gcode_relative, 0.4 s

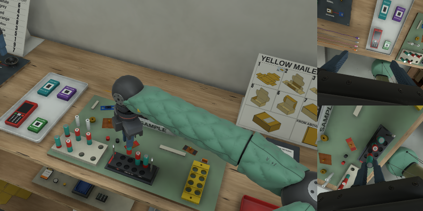R 690 -43 941, 0 0 -100, -69 -73 0, 16. L 748 476 1113, 0 0 -100, 0 -100 0, 110. Camera 122 -286 1689, 70 19 -69, 33 -94 7

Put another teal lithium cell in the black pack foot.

T1 G91 G1 X0.9 Y-3.9 Z-28.2 A0.0 B0.0 C0.0 S0.4
T2 G91 G1 X0.8 Y-0.1 Z-0.6
